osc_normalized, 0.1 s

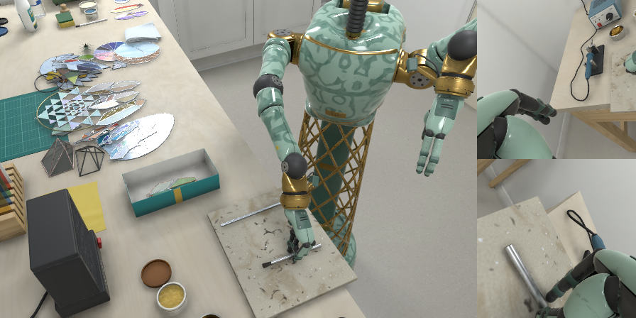R 569 4 26, 21 -22 -95, 72 70 0, 4, tips 13 27 105, 13 52 107, 5 37 56. L 416 204 266, 0 0 -100, -100 0 0, 81, tips 13 10 103, 18 -89 104, 3 -89 105. Camera 1049 79 791, -66 -27 -70, -36 93 -3

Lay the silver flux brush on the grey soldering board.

[0.000, 0.000, 0.000, 0.000, 0.000, 0.000, -0.25, 0.001, -0.065, -0.013, 0.000, 0.045, -0.010, 0.000, 0.000, 0.000, 0.000, 0.000, 0.000, 0.000, 0.000, 0.000, -1.00, 0.000, 0.000, 0.000, 0.000, 0.000, 0.000, 0.000, 0.000, 0.000]
